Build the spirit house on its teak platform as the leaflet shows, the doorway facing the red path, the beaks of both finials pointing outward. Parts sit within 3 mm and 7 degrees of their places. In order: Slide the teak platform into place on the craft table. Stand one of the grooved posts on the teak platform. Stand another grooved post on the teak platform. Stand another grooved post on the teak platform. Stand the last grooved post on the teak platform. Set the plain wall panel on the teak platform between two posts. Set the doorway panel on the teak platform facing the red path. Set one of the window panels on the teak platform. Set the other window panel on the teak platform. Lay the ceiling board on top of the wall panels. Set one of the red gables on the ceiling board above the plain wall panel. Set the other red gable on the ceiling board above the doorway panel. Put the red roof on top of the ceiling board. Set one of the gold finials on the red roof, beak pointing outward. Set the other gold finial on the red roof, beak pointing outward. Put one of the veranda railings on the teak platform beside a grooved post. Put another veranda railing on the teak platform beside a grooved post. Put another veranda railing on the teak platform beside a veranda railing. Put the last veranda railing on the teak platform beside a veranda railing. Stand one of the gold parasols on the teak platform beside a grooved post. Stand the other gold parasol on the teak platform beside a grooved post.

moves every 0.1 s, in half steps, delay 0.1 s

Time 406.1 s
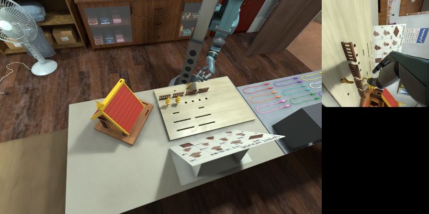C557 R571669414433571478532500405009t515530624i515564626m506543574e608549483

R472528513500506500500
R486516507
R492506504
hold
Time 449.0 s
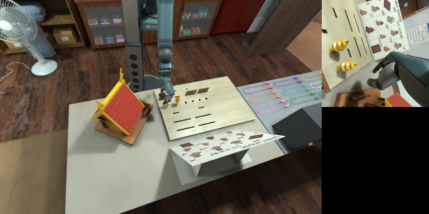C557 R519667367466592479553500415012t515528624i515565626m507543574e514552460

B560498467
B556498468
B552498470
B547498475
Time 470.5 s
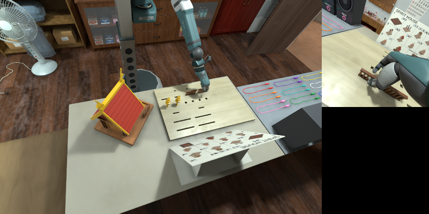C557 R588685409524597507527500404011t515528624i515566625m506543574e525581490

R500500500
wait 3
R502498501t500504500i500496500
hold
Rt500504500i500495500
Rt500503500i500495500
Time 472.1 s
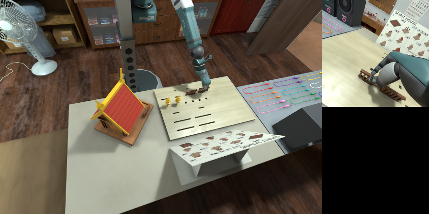C557 R588677409524597507527500404000t515536624i516555625m506543573e524575491

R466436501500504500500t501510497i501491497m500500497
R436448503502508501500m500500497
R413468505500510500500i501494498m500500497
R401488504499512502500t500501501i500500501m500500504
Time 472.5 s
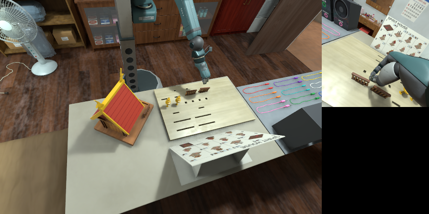C557 R576666410525597505522499403000t515540623i517551624m506544569e517562494

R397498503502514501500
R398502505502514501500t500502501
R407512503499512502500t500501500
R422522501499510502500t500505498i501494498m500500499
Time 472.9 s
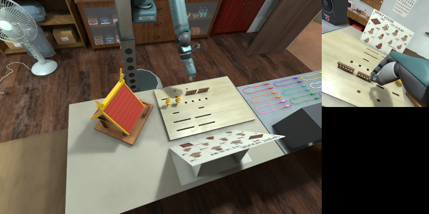C557 R554667411525597502512499401000t515540625i517552626m506543574e508555494

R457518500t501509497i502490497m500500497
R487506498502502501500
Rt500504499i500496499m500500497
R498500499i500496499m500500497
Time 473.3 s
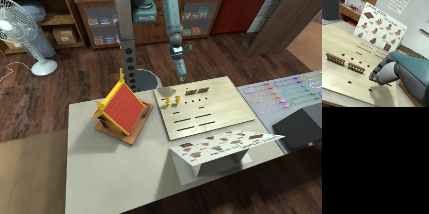C557 R549669411524597502510500400000t515540624i518550625m506543571e506555494

R500500500m500500497
R517502499500498500500t500502499i500499500m500500499
R539508499500494500500t500495500i499507501m500500502
R562514498500492500500t500489500i498513500m500500505
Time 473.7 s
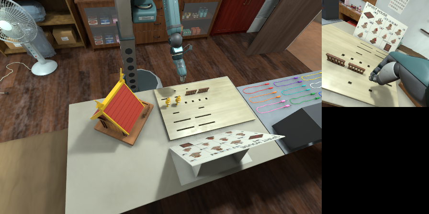C557 R553670411524597503512500401000t515539624i517552626m506543569e508557493

R582518497500488500500t500489500i498516501m500500505
R592520499500488500500i499513500
R595520498499488497500i500505499
R593520497498488499500
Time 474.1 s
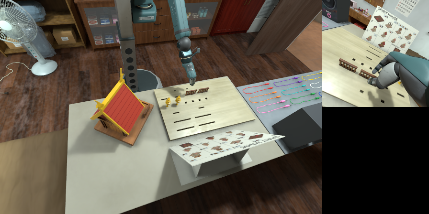C557 R569674410524597505520500402012t514528624i515566626m506544574e517566492

R586518497500490500500
R568514499500492500500
R548510500498494499500
R526506501
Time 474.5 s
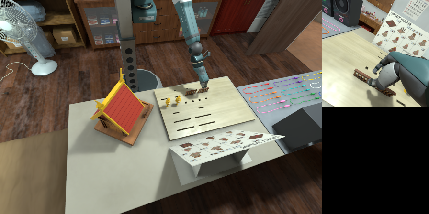C557 R587678409523597507527500404012t515528624i516565625m506544574e523575491

R512502501
R504500501
R502498501500500500500
hold
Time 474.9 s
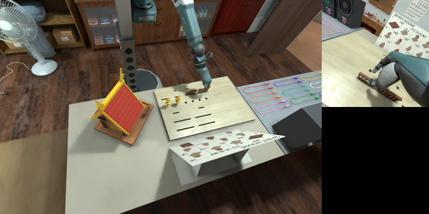C557 R588678410524597507528500404012t515528624i516565625m506544574e524576491

hold
hold
R500516500501502498500
R500530500
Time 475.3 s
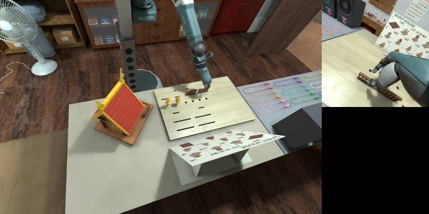C557 R588680410524597507527501404012t515528624i516565625m506544574e524577491

R501532498
R500526500
R500516500
hold
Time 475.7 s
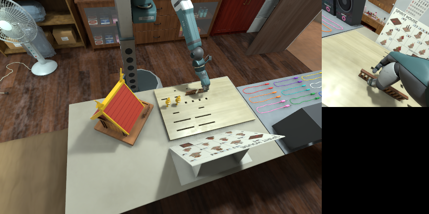C557 R589685409525597507527500404012t515528624i516565625m506544574e525581490

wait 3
Rt501505500i500496500
hold
Rt500505500i500496500
Rt500505500i500496500
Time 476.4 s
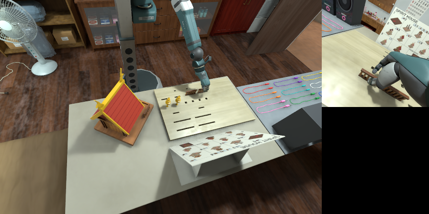C557 R589685409525597507527500404006t515532624i516562625m506544574e525581490

Rt500504500i500496500
Rt500504500i500496500
Rt500504500i501495500
Rt500505500i501495500
